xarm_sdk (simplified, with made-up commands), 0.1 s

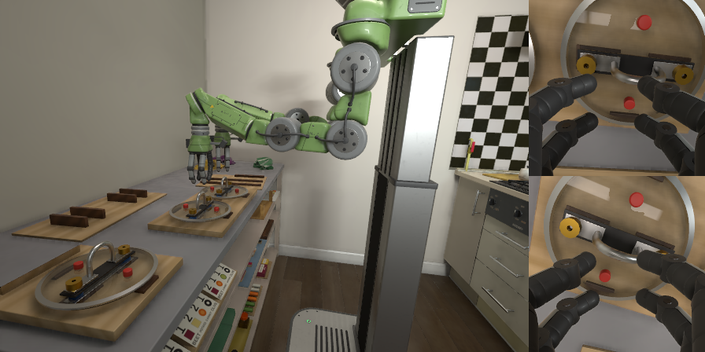R 553 -98 142, 0 -1 -100, -40 92 -1, 32, tips 18 -24 146, 18 24 146, -18 24 147, -18 -24 146. L 547 117 141, 0 0 -100, -12 99 0, 32, tips 18 24 147, 18 -24 147, -18 -24 147, -18 24 147. Base. Camera 161 905 344, 20 -96 -22, -98 -21 3
right.set_servo_cartesian([553.5, -98.3, 142.4, -179.7, -0.4, -156.6])
right.set_gripper_position(213)
right.move_thumb(18.2, -23.8, 146.4)
right.move_index(18.4, 23.9, 146.4)
right.move_middle(-18.4, 24.0, 147.0)
right.move_ring(-18.4, -23.8, 146.3)
left.set_servo_cartesian([547.2, 117.5, 141.4, 179.9, 0.1, -173.2])
left.set_gripper_position(214)
left.move_thumb(18.2, 23.7, 146.7)
left.move_index(18.4, -24.1, 146.6)
left.move_middle(-18.4, -23.9, 146.8)
left.move_ring(-18.4, 23.7, 146.5)
base.move(0.0, 0.0, 0.0)

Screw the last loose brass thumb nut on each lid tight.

right.set_servo_cartesian([554.2, -109.2, 141.5, -179.7, -0.4, -165.8])
right.set_gripper_position(217)
right.move_thumb(18.1, -24.2, 146.4)
right.move_index(18.4, 24.0, 146.3)
right.move_middle(-18.4, 23.2, 147.0)
right.move_ring(-18.4, -23.7, 146.4)
left.set_servo_cartesian([549.7, 102.5, 141.4, 179.9, 0.1, -187.6])
left.set_gripper_position(215)
left.move_thumb(18.3, 24.4, 146.8)
left.move_index(18.4, -24.2, 146.6)
left.move_middle(-18.4, -23.5, 146.5)
left.move_ring(-18.4, 24.2, 146.2)
